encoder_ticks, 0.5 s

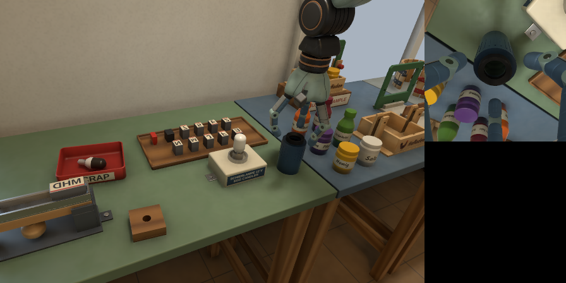R joints -19 32 105 -4 36 -7, 451 162 106, 0 0 -100, 87 49 0, 72, tips 0 -44 147, 38 22 147, -38 22 147. Torso joints 282. Base. Camera -115 437 453, 83 -12 -55, -10 -99 6
1831,2413,3239,1997,2459,1971,72,0,-44,147,38,22,147,-38,22,147,282,0,0,2048

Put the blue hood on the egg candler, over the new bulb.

1834,2475,3239,1994,2395,1969,54,0,-33,147,29,17,147,-31,18,147,282,0,0,2048
